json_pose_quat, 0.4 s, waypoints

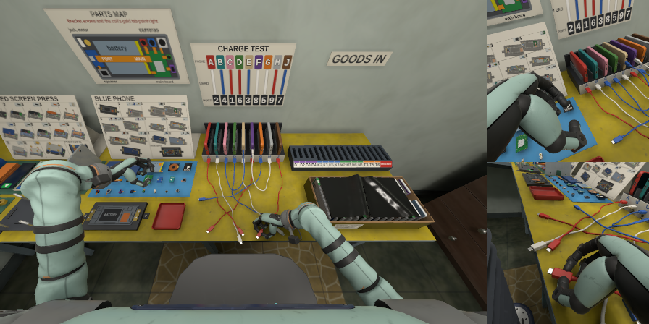R 258 -60 810, -41 39 -82, 69 72 0, 2, tips 15 28 90, 17 48 92, 6 36 56. L 377 285 1012, 3 -57 -82, -100 -4 0, 14, tips 14 -21 91, 14 -58 91, 6 -37 62. Base. Head 0 49. Camera 97 0 1442, 62 0 -79, 0 -100 0
{"right": {"position": [0.258, -0.060, 0.810], "rotation": [0.277, -0.355, -0.886, -0.109], "gripper": 0.002, "thumb": [0.015, 0.028, 0.090], "index": [0.017, 0.048, 0.092], "middle": [0.006, 0.036, 0.056]}, "left": {"position": [0.377, 0.285, 1.012], "rotation": [0.207, 0.688, -0.660, 0.218], "gripper": 0.014, "thumb": [0.014, -0.021, 0.091], "index": [0.014, -0.058, 0.091], "middle": [0.006, -0.037, 0.062]}, "base": [0.000, 0.000, 0.000], "head": [-0.003, 0.850]}

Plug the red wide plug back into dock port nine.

{"right": {"position": [0.266, -0.066, 0.836], "rotation": [0.282, -0.353, -0.885, -0.111], "gripper": 0.000, "thumb": [0.016, 0.035, 0.087], "index": [0.017, 0.041, 0.088], "middle": [0.006, 0.036, 0.054]}, "left": {"rotation": [0.207, 0.689, -0.659, 0.219], "gripper": 0.015, "thumb": [0.013, -0.020, 0.091]}}
